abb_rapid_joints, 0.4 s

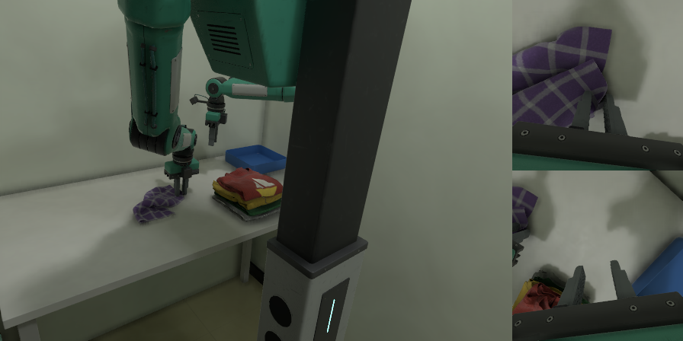R joints 35 29 -49 77 45 -83 -10, 609 -235 159, 3 3 -100, 68 -73 -1, 37. L joints 25 -9 -45 48 9 -69 40, 535 -55 15, 8 0 -100, -4 -100 0, 18. Torso joints 921. Base. Camera -489 524 603, 68 -62 -38, -64 -76 9
T_ROB_R: MoveAbsJ [34.8,28.8,-49.2,77.4,44.5,-82.6,-10.1], vmax, fine, tool0;
T_ROB_R: g_MoveTo 37.1;
T_ROB_L: MoveAbsJ [25.1,-9.2,-44.9,48.2,8.6,-68.9,39.6], vmax, fine, tool0;
T_ROB_L: g_MoveTo 18.0;
Set_torso [920.9];
Set_base [0.0,0.0,0.0];

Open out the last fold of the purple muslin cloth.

T_ROB_R: MoveAbsJ [34.8,28.8,-49.2,77.4,44.6,-82.6,-10.1], vmax, fine, tool0;
T_ROB_L: MoveAbsJ [24.5,-8.5,-44.7,49.1,8.6,-68.8,39.8], vmax, fine, tool0;
T_ROB_L: g_MoveTo 6.7;
Set_base [0.0,-0.1,0.0];
